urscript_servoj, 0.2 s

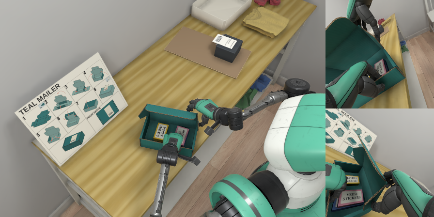R joints 74 30 -79 127 17 -92 83, 465 26 148, 31 10 -95, 95 7 32, 56, tips 15 12 124, 21 82 125, 4 82 125, -13 83 122, -27 85 109. L joints 13 56 -21 130 56 -53 -2, 427 139 47, 13 -13 -98, -69 71 -18, 0, tips 15 -37 124, 21 -50 125, 5 -51 124, -13 -51 121, -28 -53 109. Torso joints 230. Base. Camera -29 519 1149, 49 -33 -81, -54 -84 1
servoj([1.2987, 0.5189, -1.3821, 2.2099, 0.3026, -1.6029, 1.4485]) # right
rq_move(107) # right
set_thumb([0.015, 0.012, 0.124]) # right
set_index([0.021, 0.082, 0.125]) # right
set_middle([0.004, 0.082, 0.125]) # right
set_ring([-0.013, 0.083, 0.122]) # right
set_little([-0.027, 0.085, 0.109]) # right
servoj([0.2192, 0.9760, -0.3701, 2.2632, 0.9715, -0.9302, -0.0354]) # left
rq_move(255) # left
set_thumb([0.015, -0.037, 0.124]) # left
set_index([0.021, -0.050, 0.125]) # left
set_middle([0.005, -0.051, 0.124]) # left
set_ring([-0.013, -0.051, 0.121]) # left
set_little([-0.028, -0.053, 0.109]) # left
set_torso([0.230])
set_base([0.000, 0.000, 0.0000])

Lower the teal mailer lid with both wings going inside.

servoj([1.3104, 0.6369, -1.3818, 2.2173, 0.3033, -1.4067, 1.3936]) # right
rq_move(108) # right
set_middle([0.004, 0.083, 0.125]) # right
set_ring([-0.013, 0.082, 0.122]) # right
servoj([0.2648, 0.8441, -0.4394, 2.2788, 0.7151, -1.0353, 0.1695]) # left
set_thumb([0.017, -0.058, 0.116]) # left
set_index([0.020, -0.040, 0.121]) # left
set_middle([0.004, -0.048, 0.123]) # left
set_ring([-0.012, -0.048, 0.120]) # left
set_little([-0.027, -0.051, 0.109]) # left
set_torso([0.229])
